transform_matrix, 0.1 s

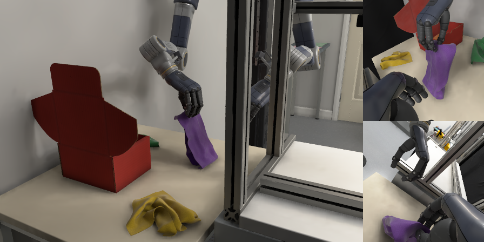R 471 6 172, 0 8 -100, 2 100 8, 4, tips 15 39 122, 21 58 124, 4 59 124, -13 55 122, -28 57 110. L 361 143 147, -12 -37 -92, -95 32 -1, 40, tips 14 -20 124, 21 -74 125, 4 -74 125, -13 -75 122, -28 -77 109. Base. Camera 1452 559 549, -81 -49 -34, -51 86 -3
right matrix: -1.000 0.020 -0.003 0.471 0.020 0.997 0.080 0.006 0.005 0.080 -0.997 0.172; gripper: 0.004; thumb: 0.015 0.039 0.122; index: 0.021 0.058 0.124; middle: 0.004 0.059 0.124; ring: -0.013 0.055 0.122; little: -0.028 0.057 0.110
left matrix: -0.303 -0.946 -0.116 0.361 -0.870 0.324 -0.372 0.143 0.389 -0.012 -0.921 0.147; gripper: 0.040; thumb: 0.014 -0.020 0.124; index: 0.021 -0.074 0.125; middle: 0.004 -0.074 0.125; ring: -0.013 -0.075 0.122; little: -0.028 -0.077 0.109
base: 0.000 0.000 0.000

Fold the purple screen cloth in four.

right matrix: -0.998 0.058 0.004 0.477 0.058 0.994 0.096 0.004 0.002 0.096 -0.995 0.192; gripper: 0.001; thumb: 0.016 0.041 0.122; index: 0.021 0.057 0.124; middle: 0.004 0.059 0.125; little: -0.028 0.058 0.110
left matrix: -0.229 -0.970 -0.077 0.363 -0.852 0.238 -0.467 0.141 0.471 -0.042 -0.881 0.148; gripper: 0.042; thumb: 0.015 -0.018 0.124; index: 0.021 -0.075 0.125; middle: 0.004 -0.075 0.125; ring: -0.013 -0.076 0.122; little: -0.028 -0.078 0.109
